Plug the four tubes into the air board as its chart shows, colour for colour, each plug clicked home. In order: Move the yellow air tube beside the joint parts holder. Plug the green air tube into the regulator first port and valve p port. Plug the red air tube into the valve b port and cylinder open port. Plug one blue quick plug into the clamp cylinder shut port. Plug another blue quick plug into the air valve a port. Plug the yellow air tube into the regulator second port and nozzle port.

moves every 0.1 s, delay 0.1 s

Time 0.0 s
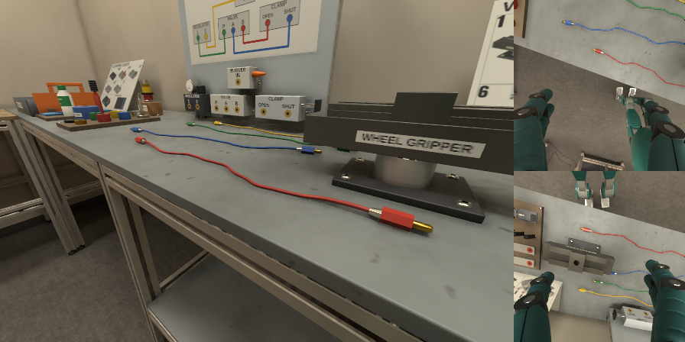C522 R527461308500600500406500534126t500425646i512574647m488574647e584437274 L426455340500600499595500468126t500575645i512426647m488426647e386430288 E519522

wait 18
R501501499t500501500i500499500m500499500 Lt500499500i500501500m500501500
R508507496501500500500t500509500i500491500m500491500e511499495 Lt500491500i500509500m500509500
R517514491502500499500t500512500i500488500m500488500e524497487 Lt500488500i500512500m500512500
R528523485503500499500t500511500i500489500m500489500e537496478 L501500499t500489500i500511500m500511500
R535529481503500499500t500508499i500490499m500490499e545493468 L502500499t500492500i500511500m500511500
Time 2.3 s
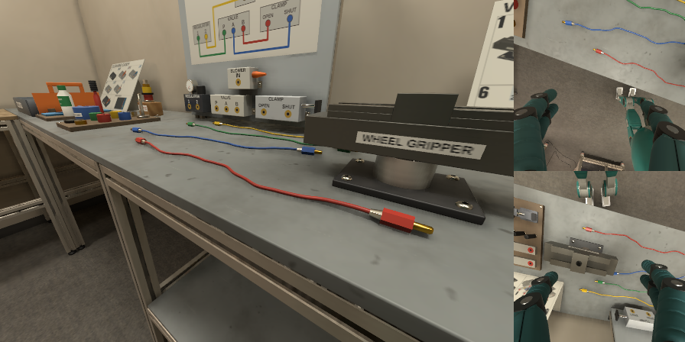C522 R531465306501600502406500534115t500433646i512565647m488565647e589436271 L426456340500600499595500468116t500567646i512434647m488434647e386430288 E519522

R540532479503500499500t500506500i500489500m500489500e545491462 L502500499t500493500i500511500m500511500
R541533478503499499500t500506500i500489500m500489500e544502462 Lt500494500i500511500m500511500
R539533478503499499500t500506500i500488500m500488500e540512465 L500501500t500494500i500511500m500511500
R536531480503500499500t500507499i500490498m500490498 L501501500t500494499i500510498m500510498
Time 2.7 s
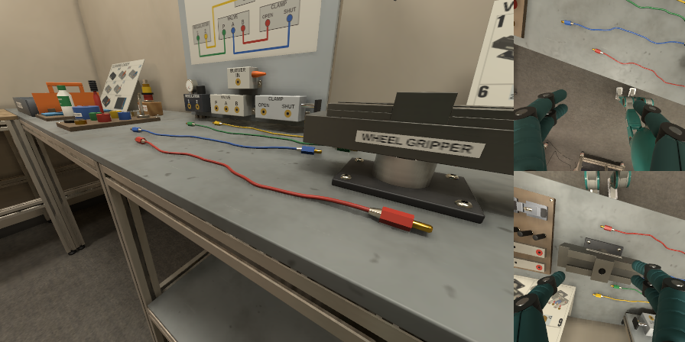C522 R547478298503600507406500533093t500442646i512552647m488552647e608435256 L426456340500600499595500468093t500557646i512447647m488447647e386430288 E519522

R528523485503500499500t500508500i500496500m500496500 Lt500493500i500504500m500504500
R518515490t500508500i500497499m500497499 Lt500492500i500503499m500503499
R509508495t500502500i500497499m500497499 Lt500498500i500504499m500504499
Rt500511500i500488498m500488498 Lt500489500i500513498m500513498
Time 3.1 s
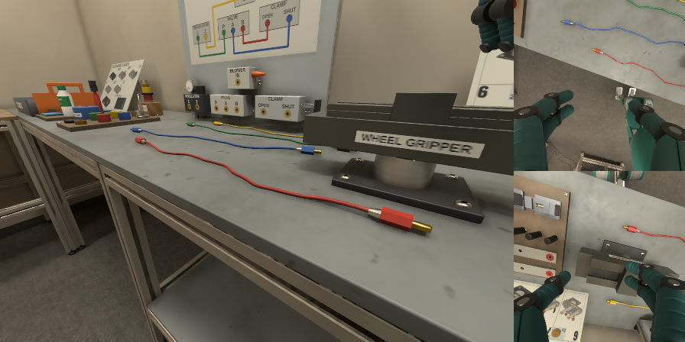C522 R559489291504599511405500533076t500451646i512544646m488544646e619440245 L426456340500600499595500468077t500550646i512455646m488455646e386430288 E519522

Rt500503500i500500499m500500499 Lt500497500i500500499m500500499
Rt500504500i500499500m500499500 Lt500497499i500498500m500498500
Rt500499499i500506501m500506501 Lt500501498i500494500m500494500
Rt500499498 L501501500
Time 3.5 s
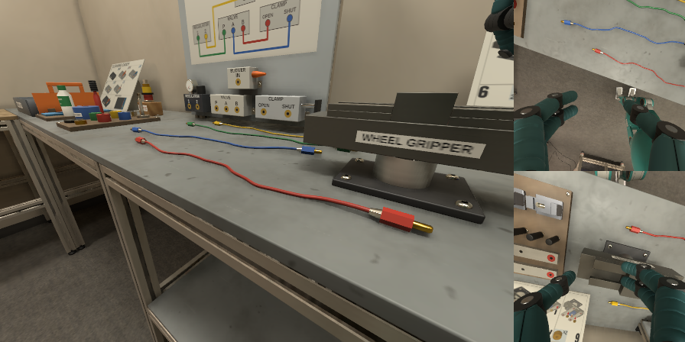C522 R560489290504599511405500533065t500457646i512539645m488539645e620441244 L426456340500600499595500468067t500544646i512460645m488460645e386430288 E519522

Ri500503500m500503500 L504502501500500499500
L507503501501501497500
L510503501501501496500
L513505501501501495500
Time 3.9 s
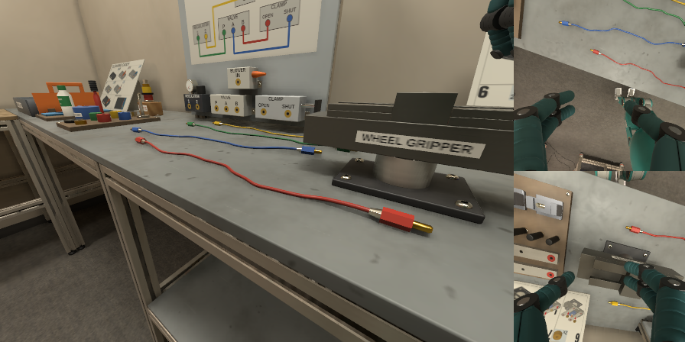C522 R560489290504599511405500533070t500456644i512543645m488543645e620440244 L428457340502600500595498468070t500544644i512457645m488457645e386431288 E519522

L517506502502501493500
L521507502502501491500
L525507501502502490500
L527507500502502489500
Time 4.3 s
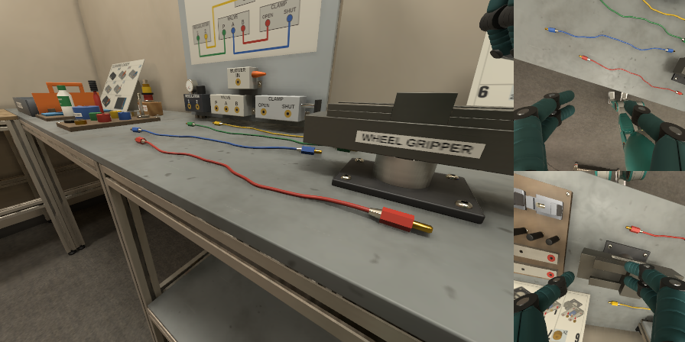C522 R560489290504599511405500533070t500456644i512543645m488543645e620440244 L435459341512599502594490466070t500544644i512457645m488457645e385432288 E519522

L531507498501501487500
L533506497500500485500
L536505496500500484500
L538504494500499482500
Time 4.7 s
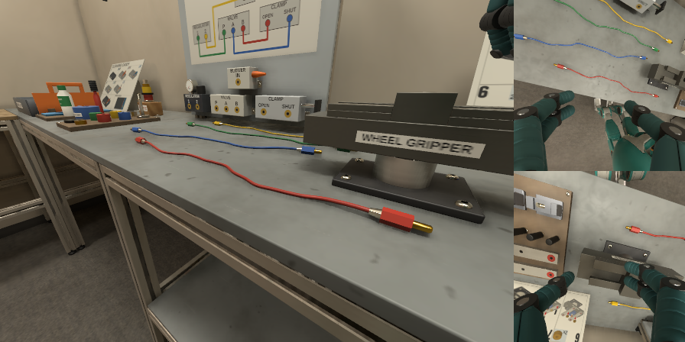C522 R560489290504599511405500533070t500456644i512543645m488543645e620440244 L449462341530595504590474464070t500544644i512457645m488457645e384433288 E519522

L539502492499499481500
L541499490497498480500
L541497489496497479500
L541494489494495478500
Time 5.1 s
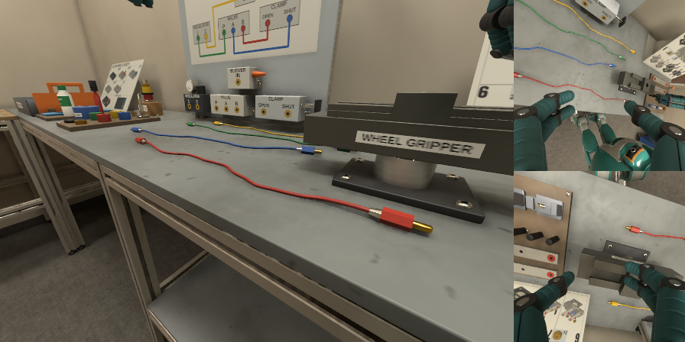C522 R560489290504599511405500533070t500456644i512543645m488543645e620440244 L467463337554584503580450466070t500544644i512457645m488457645e383435287 E519522

L539491488493494477500
L537489488492493477500
L534487489490491476500
L531485491488489476500
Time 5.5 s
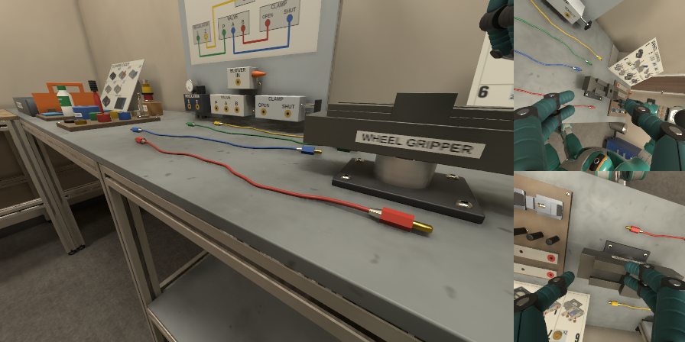C522 R560489290504599511405500533070t500456644i512543645m488543645e620440244 L485459333578563502561424479070t500544644i512457645m488457645e382437286 E519522

L526484493487488477500
L522485496486487477500
L516486500484486478500
L511488504483484479500
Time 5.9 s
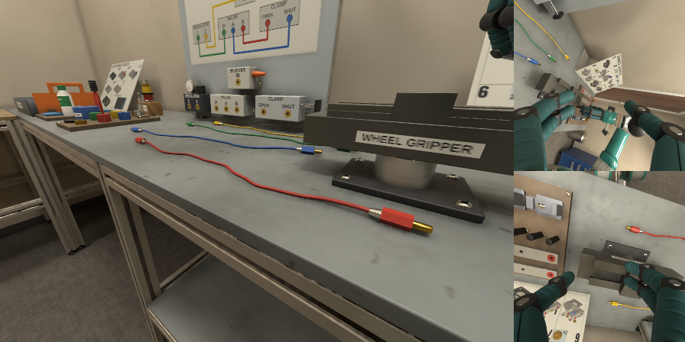C522 R560489290504599511405500533070t500456644i512543645m488543645e620440244 L497452330594533509533406504070t500544644i512457645m488457645e380439285 E519522

L506491507482482480500
L501495510481481482500
L497499514480480483500
L494500518478478483500
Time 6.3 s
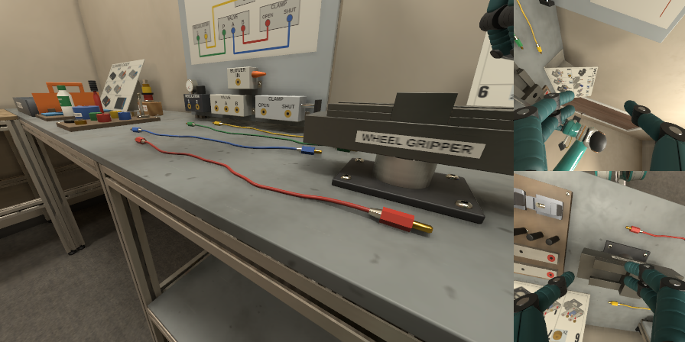C522 R560489290504599511405500533070t500456644i512543645m488543645e620440244 L500447333595510528500406534070t500544644i512457645m488457645e378440283 E519522

L492501524476477482500
L492502530474477482500e507504512
L493504533471477483500e512505518
L494509532470478485500e513505520
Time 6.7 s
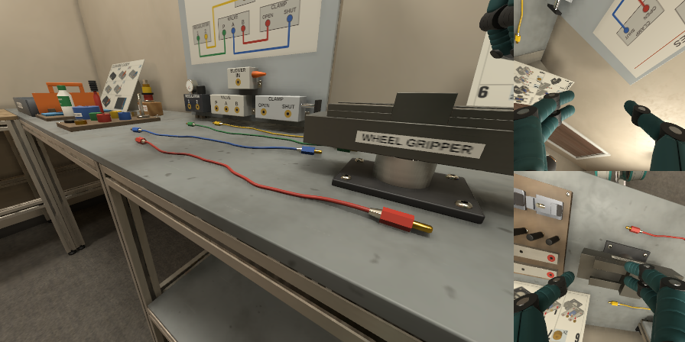C522 R560489290504599511405500533070t500456644i512543645m488543645e620440244 L497447344582501557461428558070t500544644i512457645m488457645e379442285 E519522

L497514527470479487500e515504522
L499520520470481489500e518503522
L500525513470482492500e518502521
L500529505470484495500e519504520
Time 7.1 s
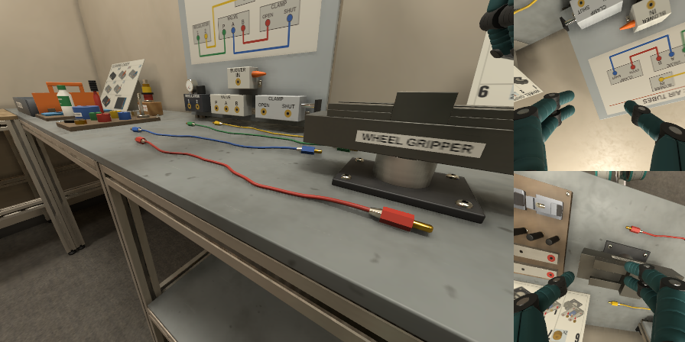C522 R560489290504599511405500533070t500456644i512543645m488543645e620440244 L495454356563517576431467564070t500544644i512457645m488457645e385443294 E519522

L500532497470485498500e520504519
L500534490471487500500e518505517
L501533483472488502500e519506517
L500530479474489504500e518503515
